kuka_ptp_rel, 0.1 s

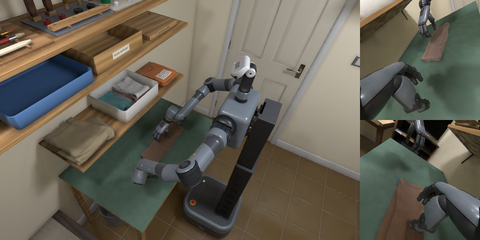R joints 53 34 -83 99 46 -40 19, 488 79 101, 0 -3 -100, 40 92 -3, 51, tips 17 13 124, 27 80 125, 6 81 124, -16 81 121. L joints 4 98 -40 106 131 -27 -65, 417 432 119, 0 0 -100, -70 71 0, 50, tips 17 -13 124, 27 -80 125, 6 -80 125, -16 -80 121. Torso joints 746. Base. Camera -58 998 1365, 29 -64 -71, -88 -47 7

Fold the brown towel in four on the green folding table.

R: PTP_REL {A1 1.59, A2 -2.58, A3 -0.83, A4 -3.02, A5 3.29, A6 0.68, A7 -3.46}
R: GRIP(51.7)
L: GRIP(50.3)
